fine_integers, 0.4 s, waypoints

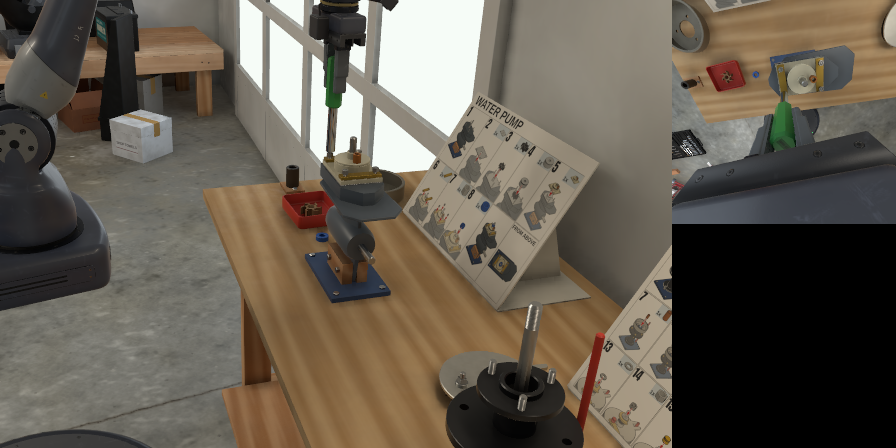R 553 -123 353, -1 0 -100, -7 -100 0, 25. Base. Camera -101 -1210 700, 47 77 -43, 86 -51 4
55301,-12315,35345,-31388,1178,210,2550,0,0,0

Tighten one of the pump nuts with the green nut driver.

55295,-12292,35366,-28394,-13399,165,0,11,-16,0
